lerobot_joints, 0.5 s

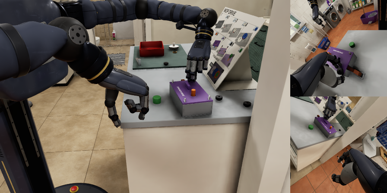R joints 99 54 -95 127 77 -56 32, 452 -106 1007, 0 0 -100, 69 72 0, 27, tips 15 17 124, 15 75 125, 6 43 74, -10 41 66, -21 39 59. L joints 90 61 -95 81 127 -77 -81, 521 316 952, 0 0 -100, 8 100 0, 32, tips 15 -23 124, 24 -70 125, 6 -71 125, -10 -40 66, -22 -39 59. Torso joints 675. Base. Camera 655 -511 1286, -33 83 -45, 93 35 -4
{"right_j1.pos": 99.2, "right_j2.pos": 54.3, "right_j3.pos": -95.2, "right_j4.pos": 126.8, "right_j5.pos": 76.9, "right_j6.pos": -56.0, "right_j7.pos": 32.0, "right_grip.pos": 28, "right_thumb_x.pos": 15.3, "right_thumb_y.pos": 17.5, "right_thumb_z.pos": 124.4, "right_index_x.pos": 15.2, "right_index_y.pos": 75.4, "right_index_z.pos": 125.2, "right_middle_x.pos": 6.5, "right_middle_y.pos": 43.1, "right_middle_z.pos": 73.7, "right_ring_x.pos": -9.8, "right_ring_y.pos": 40.6, "right_ring_z.pos": 65.6, "right_little_x.pos": -21.5, "right_little_y.pos": 39.3, "right_little_z.pos": 59.4, "left_j1.pos": 89.8, "left_j2.pos": 61.0, "left_j3.pos": -94.8, "left_j4.pos": 80.8, "left_j5.pos": 127.4, "left_j6.pos": -77.0, "left_j7.pos": -80.9, "left_grip.pos": 33, "left_thumb_x.pos": 15.1, "left_thumb_y.pos": -23.4, "left_thumb_z.pos": 124.3, "left_index_x.pos": 23.8, "left_index_y.pos": -69.9, "left_index_z.pos": 125.4, "left_middle_x.pos": 6.0, "left_middle_y.pos": -70.5, "left_middle_z.pos": 125.4, "left_ring_x.pos": -10.3, "left_ring_y.pos": -40.0, "left_ring_z.pos": 65.9, "left_little_x.pos": -21.7, "left_little_y.pos": -39.0, "left_little_z.pos": 59.5, "t1.pos": 674.9, "forward.pos": 0.0, "left.pos": 0.0, "turn_left.pos": 0.0}

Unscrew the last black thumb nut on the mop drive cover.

{"right_j1.pos": 99.2, "right_j2.pos": 54.3, "right_j3.pos": -95.2, "right_j4.pos": 126.8, "right_j5.pos": 76.9, "right_j6.pos": -55.9, "right_j7.pos": 32.0, "right_grip.pos": 28, "right_thumb_x.pos": 15.2, "right_thumb_y.pos": 17.6, "right_thumb_z.pos": 124.4, "right_index_x.pos": 15.2, "right_index_y.pos": 75.2, "right_index_z.pos": 125.2, "right_middle_x.pos": 6.5, "right_middle_y.pos": 43.4, "right_middle_z.pos": 73.5, "right_ring_x.pos": -9.8, "right_ring_y.pos": 40.6, "right_ring_z.pos": 65.6, "right_little_x.pos": -21.1, "right_little_y.pos": 38.5, "right_little_z.pos": 58.9, "left_j1.pos": 89.9, "left_j2.pos": 61.0, "left_j3.pos": -94.9, "left_j4.pos": 80.9, "left_j5.pos": 127.3, "left_j6.pos": -76.8, "left_j7.pos": -80.5, "left_grip.pos": 23, "left_thumb_x.pos": 15.1, "left_thumb_y.pos": -28.4, "left_thumb_z.pos": 124.3, "left_index_x.pos": 23.8, "left_index_y.pos": -64.9, "left_index_z.pos": 125.4, "left_middle_x.pos": 6.0, "left_middle_y.pos": -65.5, "left_middle_z.pos": 125.4, "left_ring_x.pos": -10.3, "left_ring_y.pos": -40.0, "left_ring_z.pos": 65.8, "left_little_x.pos": -21.5, "left_little_y.pos": -39.0, "left_little_z.pos": 59.6, "t1.pos": 674.9, "forward.pos": 0.0, "left.pos": -0.1, "turn_left.pos": 0.0}
